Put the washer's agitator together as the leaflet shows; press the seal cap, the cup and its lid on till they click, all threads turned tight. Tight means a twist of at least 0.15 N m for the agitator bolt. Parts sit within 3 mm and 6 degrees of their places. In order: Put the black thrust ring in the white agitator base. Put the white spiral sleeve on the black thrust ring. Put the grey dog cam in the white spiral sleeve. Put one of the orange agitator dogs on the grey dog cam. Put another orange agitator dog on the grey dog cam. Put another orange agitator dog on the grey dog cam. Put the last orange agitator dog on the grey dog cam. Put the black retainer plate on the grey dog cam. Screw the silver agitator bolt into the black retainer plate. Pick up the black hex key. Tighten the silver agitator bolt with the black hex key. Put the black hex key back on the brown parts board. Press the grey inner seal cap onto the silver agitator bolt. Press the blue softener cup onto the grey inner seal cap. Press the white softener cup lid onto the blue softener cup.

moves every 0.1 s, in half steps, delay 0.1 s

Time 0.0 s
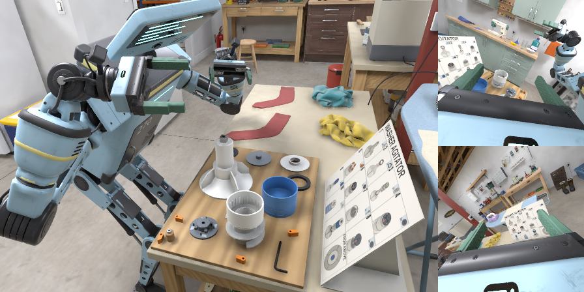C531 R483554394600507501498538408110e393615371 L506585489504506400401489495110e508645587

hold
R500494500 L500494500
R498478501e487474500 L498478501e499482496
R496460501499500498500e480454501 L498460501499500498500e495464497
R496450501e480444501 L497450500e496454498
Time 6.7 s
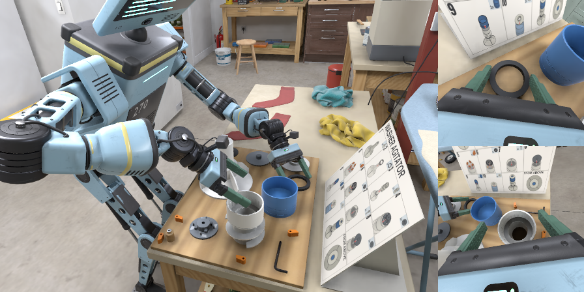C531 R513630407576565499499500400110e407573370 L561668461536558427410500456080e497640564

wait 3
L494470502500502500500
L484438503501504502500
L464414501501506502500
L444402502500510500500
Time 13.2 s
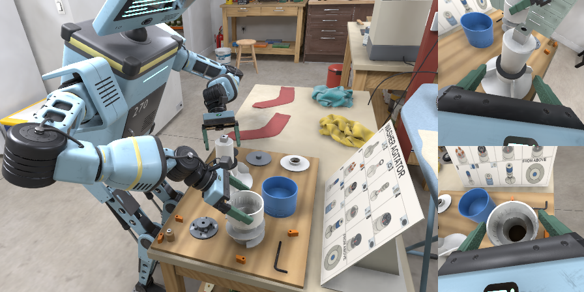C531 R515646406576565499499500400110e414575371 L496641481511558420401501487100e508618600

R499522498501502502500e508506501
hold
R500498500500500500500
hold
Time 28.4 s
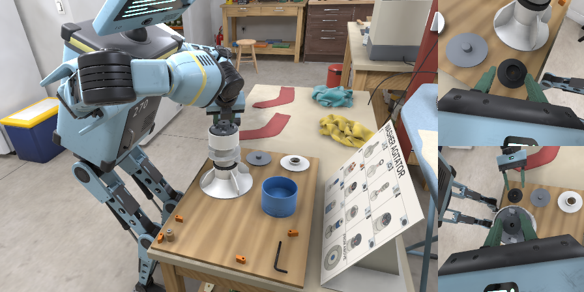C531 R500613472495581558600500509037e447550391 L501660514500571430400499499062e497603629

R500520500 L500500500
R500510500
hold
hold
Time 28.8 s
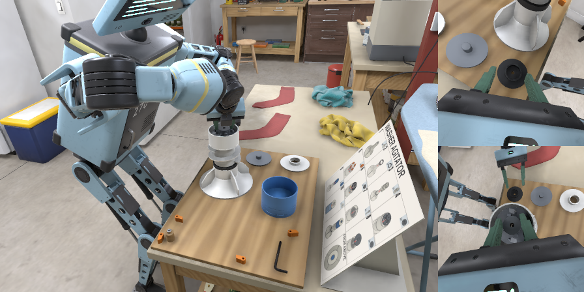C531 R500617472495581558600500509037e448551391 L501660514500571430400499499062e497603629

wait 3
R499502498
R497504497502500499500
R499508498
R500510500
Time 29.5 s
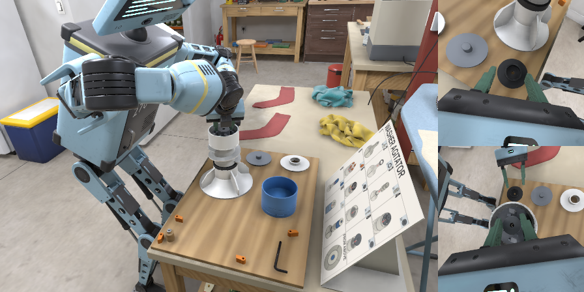C531 R500618472495581558600500509037e447552390 L501660514500571430400500499062e497603629

R500510500
R500512500
R500512500
R500510500
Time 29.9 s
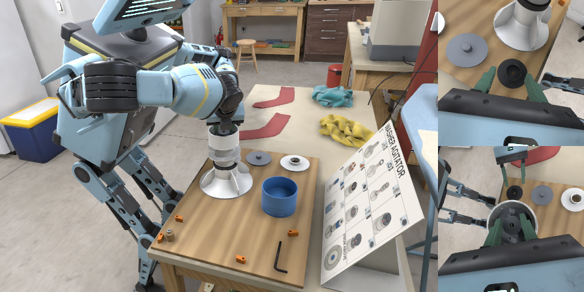C531 R500621472495581558600500509037e448553390 L501660514500571430400500499062e497603629

R500510500
R500512500
R500508500
hold
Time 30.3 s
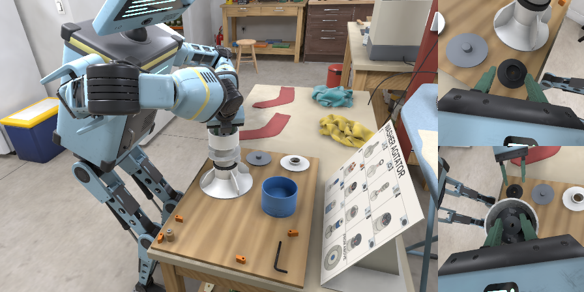C531 R500623472495581558600500509037e448554390 L501660514500571430400499499062e497603629

R500500500
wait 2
R500500500500500500510
R500500500500500500507
hold
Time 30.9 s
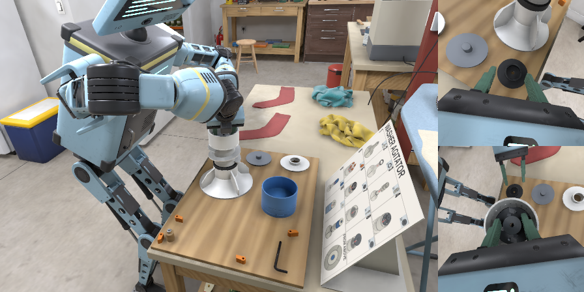C531 R500623472495581558600500509046e449553390 L501660514500571430400500499062e497603629

hold
R500486500
R500460500
R500436500
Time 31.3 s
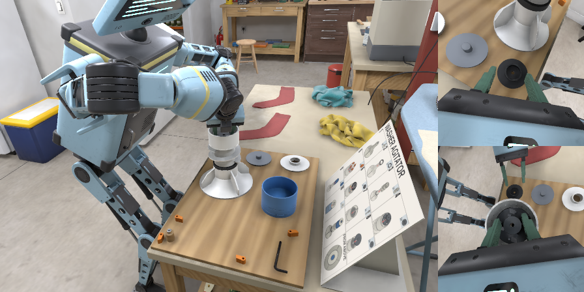C531 R500619472495581558600500509044e447552390 L501660514500571430400499499062e497603629

R500422500
R500422500
R500436500
R500460500
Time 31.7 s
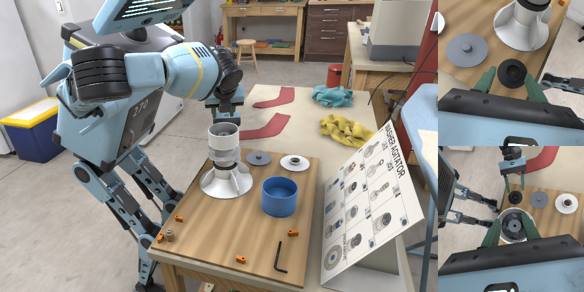C531 R499603472495581558600500509044e444545391 L501660514500571430400500499062e497603629

R500482500
hold
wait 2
R502500496500502500500
R505500488499504498500
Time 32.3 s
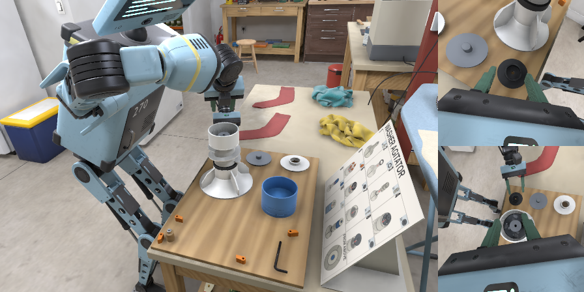C531 R499601472495581558600500509044e443544391 L501660514500571430400499499062e497603629

R508500478497506497500
R511498466496510498500
R512498451494516499500
R515498439493520498500
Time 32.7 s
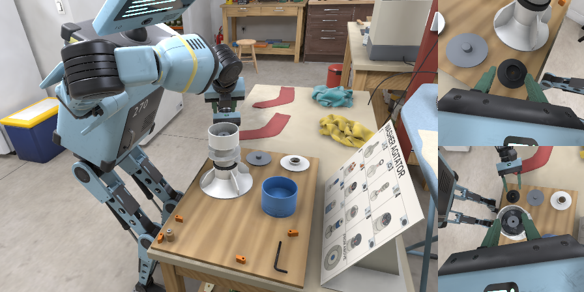C531 R502600466500582557600499502044e439543389 L501660514500571430400499499062e497603629

R514496429495522497500
R515494418495524497500
R512494407493528498500
R508494396492532496500
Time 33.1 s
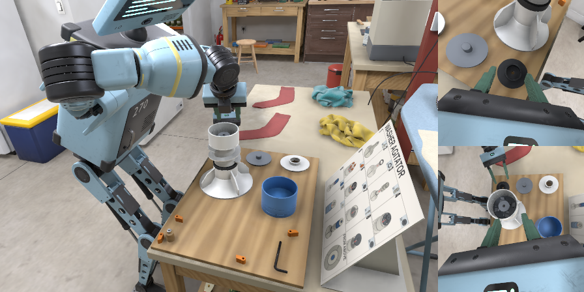C531 R505599449512584552599496484044e429543384 L501660514500571430400499499062e497603629

R503494387493534495500e435500478
R496496382497536497500e431504479
R488500378497538497500e427514477
R480504374499540498500e424524477
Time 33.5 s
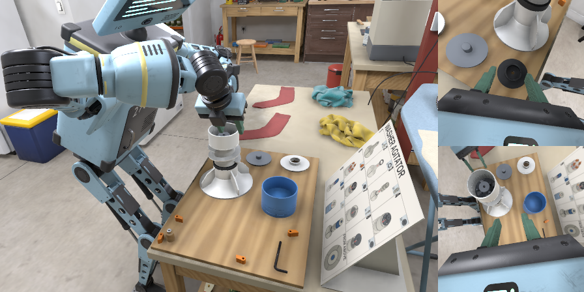C531 R504599420529586543589492455044e414545378 L501660514500571430400499499062e497604629

R472510373502542499500e423532478
R466520376504544499500e422538481
R458528382508544501500e426548483
R453540389511544504500e429558486
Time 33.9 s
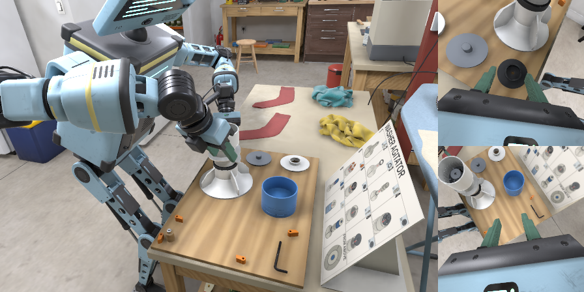C531 R498602395541584536572494431044e396554374 L501660514500571430400500499062e497603629

R449554400515546506500e434568489
R450564417518546509500e442572493
R456568433520546512500e455578495
R463572448524548517500e470576498
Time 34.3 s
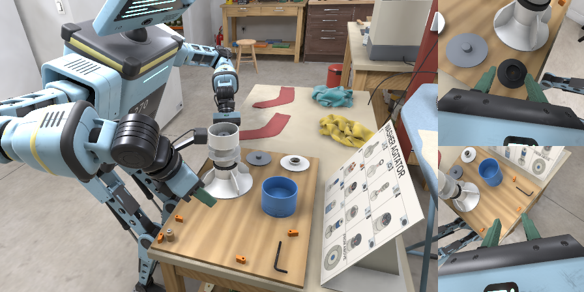C531 R487614374548582531544507411044e384571372 L501660514500571430400500499062e497603629

R470574463526548520500e483570498
R477572475526546523500e491562502 Le500502500
R483570485527546527500e500560503
R491566492528550528500
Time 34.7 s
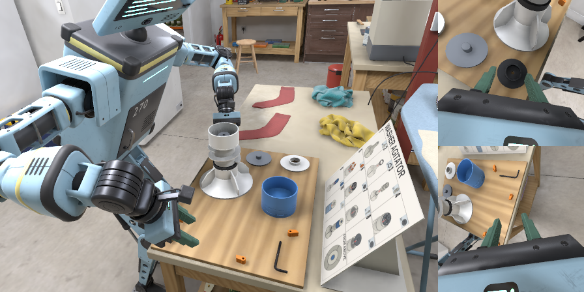C531 R481629367547583531508530405044e382585372 L501660514500571430400499499062e497603629

R497566503527548530500
R504562507523544531500e523550502
R510556512520542530500e534544501
R517550517518540532500e538540502
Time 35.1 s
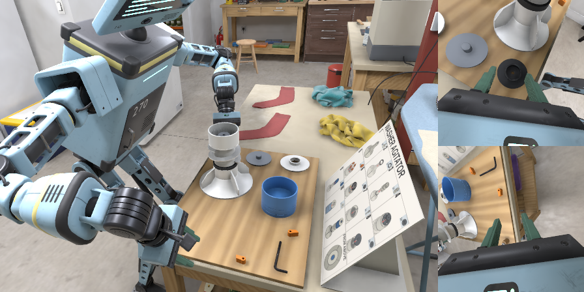C531 R481644367538587533467546417044e387597372 L501660514500571430400499499062e497604629

R522544521514540530500e545534502
R525540524511538530500e547530503
R529536526508534529500e549524504
R532528526504532527500e554518503
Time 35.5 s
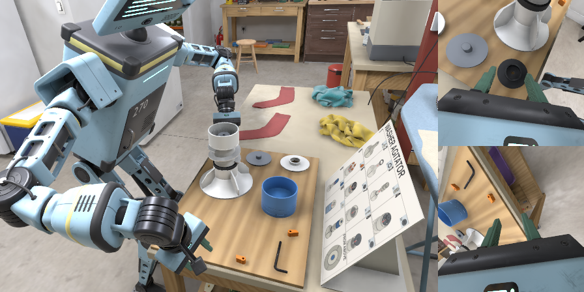C531 R486654372527591533435542437044e398603373 L501660514501571430400500499062e497604629

R533522525499532527500e555514504
R533516522496532524500e553508505
R534510519495530522500e553504505
R531506516492526522500e553500505
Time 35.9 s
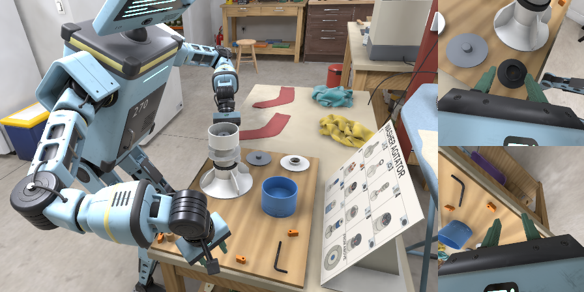C531 R493658378516595527415527456044e410606374 L501660514501571430400500499062e497604629

R531502513490526519500e549496506
R530496512489524514500e545492507
R529494510487522513500e542490507
R526492507486522511500e541488506
